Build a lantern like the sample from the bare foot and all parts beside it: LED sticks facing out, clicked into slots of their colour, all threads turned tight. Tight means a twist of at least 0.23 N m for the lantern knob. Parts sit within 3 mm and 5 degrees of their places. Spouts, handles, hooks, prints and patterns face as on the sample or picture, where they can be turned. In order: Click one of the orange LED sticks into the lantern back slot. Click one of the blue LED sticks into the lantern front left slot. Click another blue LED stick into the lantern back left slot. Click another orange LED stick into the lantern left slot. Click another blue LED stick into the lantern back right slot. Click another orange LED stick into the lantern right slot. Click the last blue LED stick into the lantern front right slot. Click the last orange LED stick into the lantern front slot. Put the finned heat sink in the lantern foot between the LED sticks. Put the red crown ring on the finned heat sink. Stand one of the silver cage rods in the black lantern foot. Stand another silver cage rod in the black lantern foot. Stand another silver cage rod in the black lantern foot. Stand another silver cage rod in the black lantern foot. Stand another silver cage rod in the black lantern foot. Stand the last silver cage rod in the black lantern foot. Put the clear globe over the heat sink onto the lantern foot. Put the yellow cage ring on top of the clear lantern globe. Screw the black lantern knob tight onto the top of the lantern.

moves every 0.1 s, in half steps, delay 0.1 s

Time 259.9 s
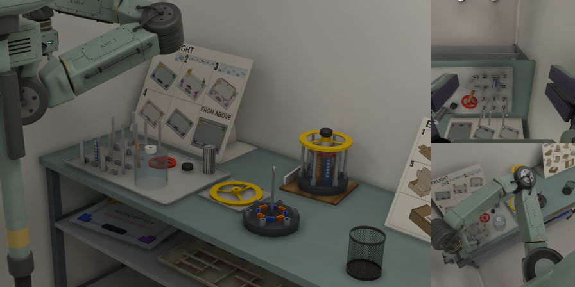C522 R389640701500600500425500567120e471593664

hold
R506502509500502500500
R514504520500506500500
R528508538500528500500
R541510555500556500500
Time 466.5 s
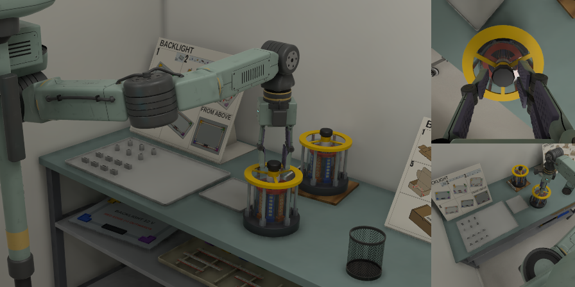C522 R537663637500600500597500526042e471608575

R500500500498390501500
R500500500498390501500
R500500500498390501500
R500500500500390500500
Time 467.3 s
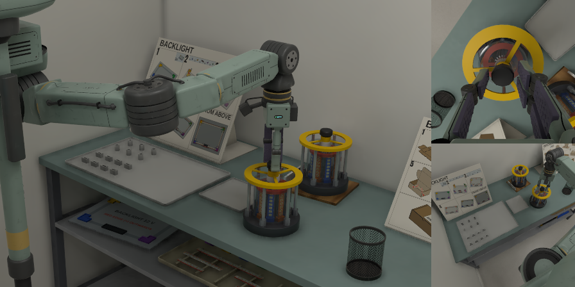C522 R537663637500600500477500597042e471611575

R500500500500442500500
R500502500500470500500
R500500500500490500500
hold
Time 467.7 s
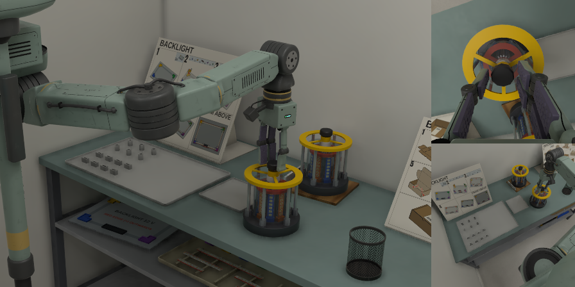C522 R536663637500600500445500584042e472613575

hold
R500500500500500500481
hold
hold
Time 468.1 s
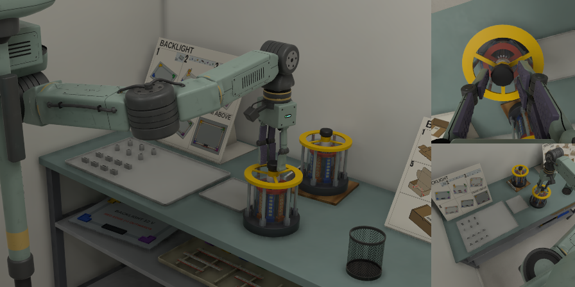C522 R536663637500600500445500583039e472613575

hold
hold
hold
hold
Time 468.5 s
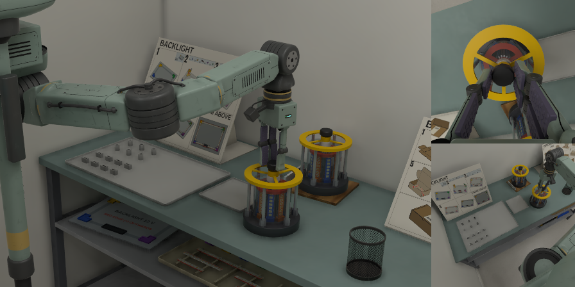C522 R537663637500600500445500583032e472613575

hold
R499500503500510500500
R499500503500532500500
R499500503500558500500
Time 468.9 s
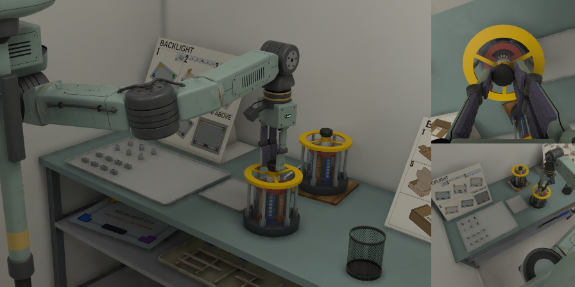C522 R537663637500600500453500588032e472612575

R499500503500582500500
R499500503502600499500
R499500503502610499500
R499500503502610499500
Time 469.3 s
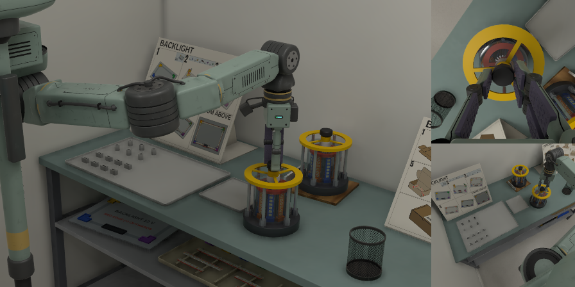C522 R537663637500600500525500597032e471611575

R499500503502610499500
R499500503502610499500
R499500503502608499500
R499500503502608499500
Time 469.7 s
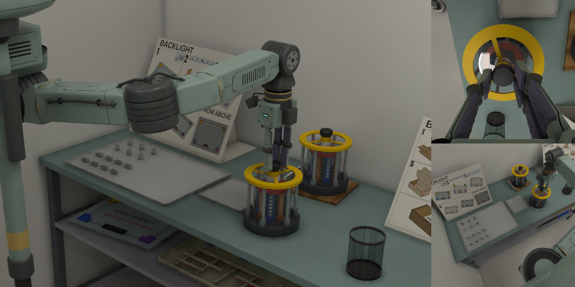C522 R537663637500600500580501560032e471609575

R499500503501610497500
R499500503501612497500
R499500503501608497500e500494500
R499500503501610497500
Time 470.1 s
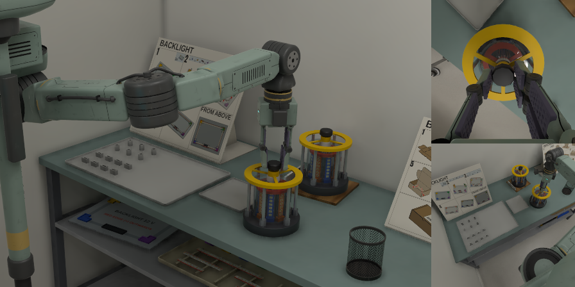C522 R537663637499600500598501479032e471607576

R501500502501608497500
R501500502501610497500
R501500502501612497500
R499500503499610498500
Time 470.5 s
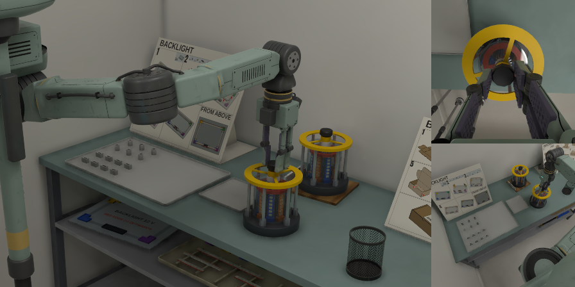C522 R537664637499600500563501423032e471605576

R499500503499610498500
R499500503499610498500
R501500502499608498500
R501500502499610498500
